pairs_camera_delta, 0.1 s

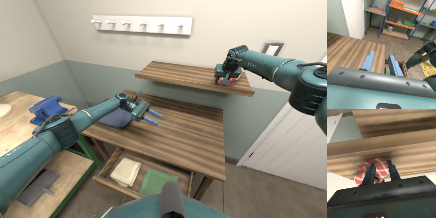R 325 -160 688, 12 28 95, -98 -13 16, 34. L -30 53 609, 88 47 -2, -34 60 -72, 40. Base. Head 3 40. Camera 1439, 0 -77 -64

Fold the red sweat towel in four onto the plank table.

R: position x=+2 y=+1 z=+4 rotation rx=+1.0 ry=+0.1 rz=+0.1 | base forward=+0 left=+0 turn_left=+0.0
